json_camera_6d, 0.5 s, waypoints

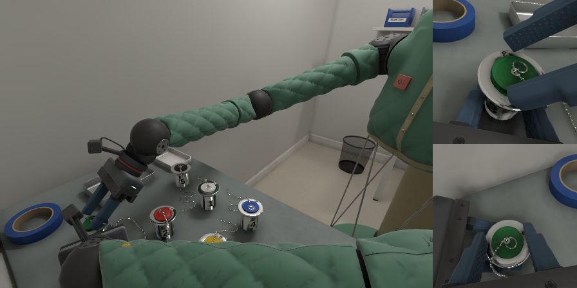R -267 156 489, -56 82 -13, -66 -35 67, 45. L -270 210 515, -45 12 89, 85 -24 46, 41. Camera 442, 0 -89 -46
{"right": {"position": [-0.267, 0.156, 0.489], "rotation": [-0.501, -0.461, -0.732, -0.657, -0.349, 0.669], "gripper": 0.045}, "left": {"position": [-0.270, 0.210, 0.515], "rotation": [-0.265, -0.964, -0.005, 0.854, -0.237, 0.463], "gripper": 0.041}}

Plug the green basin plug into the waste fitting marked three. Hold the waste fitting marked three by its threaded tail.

{"right": {"position": [-0.267, 0.152, 0.488], "rotation": [-0.501, -0.462, -0.732, -0.656, -0.349, 0.669], "gripper": 0.045}, "left": {"position": [-0.270, 0.211, 0.515], "rotation": [-0.264, -0.965, -0.004, 0.854, -0.236, 0.463], "gripper": 0.031}}
